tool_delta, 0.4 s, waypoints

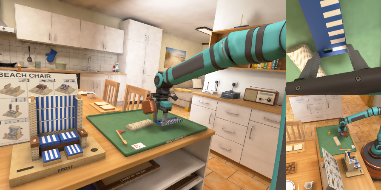R 114 284 785, 0 100 0, 60 0 -80, 57. Base. Camera 1136, 2 18 98, 100 -9 0

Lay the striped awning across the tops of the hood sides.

R385498396500500500490
